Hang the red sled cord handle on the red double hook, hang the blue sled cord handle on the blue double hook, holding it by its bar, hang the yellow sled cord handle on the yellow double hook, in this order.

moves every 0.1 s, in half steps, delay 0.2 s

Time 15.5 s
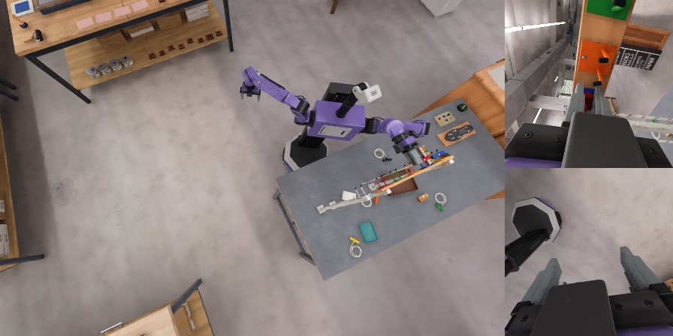C574 R499799450500600500401500515094e571772417 L701744321545505411498600504016e747784388

L485470533
L474480552e485480521
L463488564e482476527
L446496553
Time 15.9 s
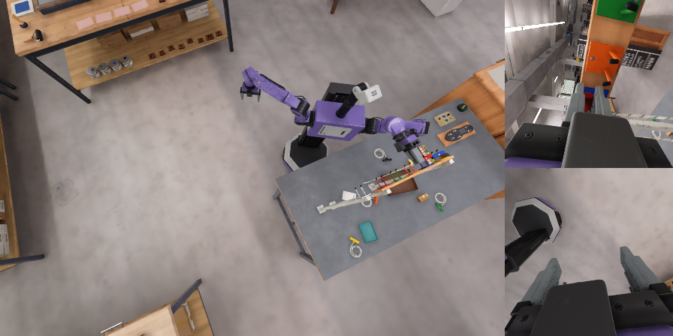C574 R499799450500600500401500515094e571772417 L701741323545505411498600505016e745782389

L426498532500502500500
L408500496
L395500469500504500500e413478478
L387502449e402486463
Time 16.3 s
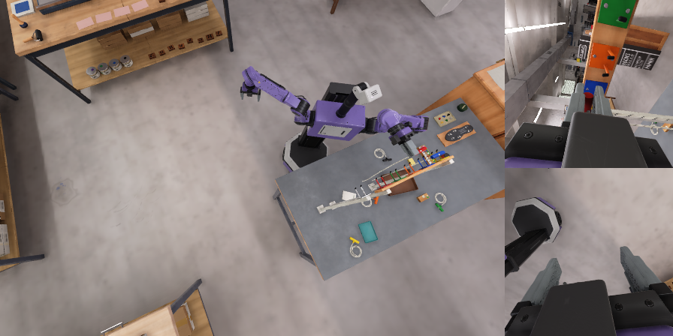C574 R499799450500600500401500515094e571772417 L694739332545505411498600504016e741778393

L385502444e397494459
L384500441498504499500
L384500441498506499500
L384500441
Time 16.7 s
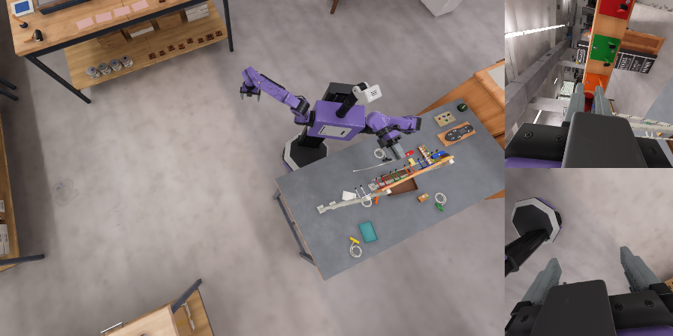C574 R499799450500600500401500515094e571772417 L677739326544506410497600505016e726775389

L384500441498506499500e379518472
L388500443e376526479
L395500446498504499500e377532486
L414500456498504499500
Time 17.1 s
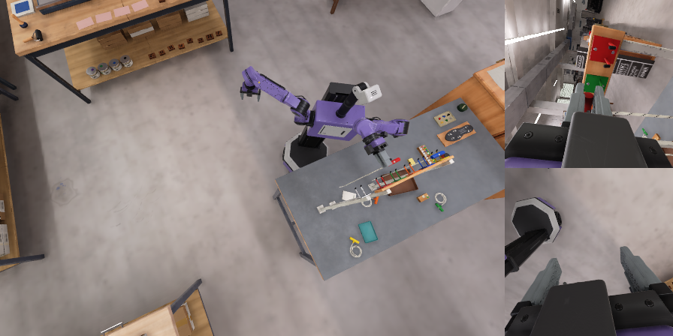C574 R499799450500600500401500515094e571772417 L659739317542506409497600505016e708775385

L436500467
L463500481
L482498491498502499500
hold
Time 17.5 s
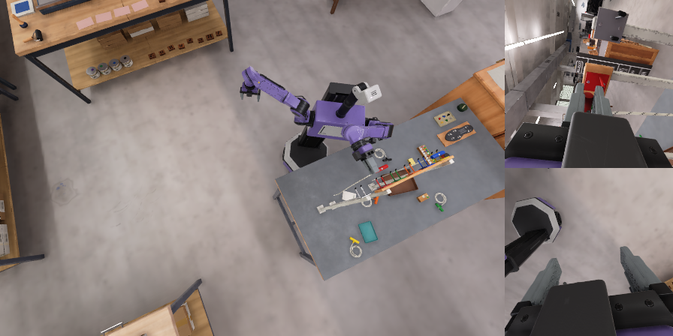C574 R499799450500600500401500515094e571772417 L644739309541506409498600505016e689780383

hold
hold
hold
hold
